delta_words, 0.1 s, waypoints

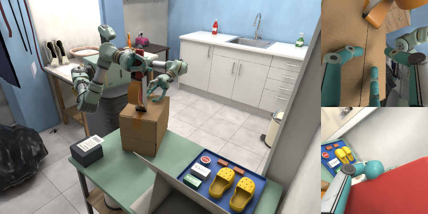R -34 304 837, 86 16 -48, -36 -48 -80, 25, tips 0 1 137, -17 -12 96, 34 -20 84. L -51 507 996, -66 45 -60, -34 -89 -30, 47, tips 0 30 147, 28 -17 147, -27 -16 147. Base. Camera 1544, 1 50 87, 100 -1 0

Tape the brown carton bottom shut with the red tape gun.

R left 14 down 9 near 37 tipaway 9 tipright 3 close 16t500504498i527529426m447523435 L right 24 up 12 near 8 close 5t500498500i497502500m503502500 B500500500
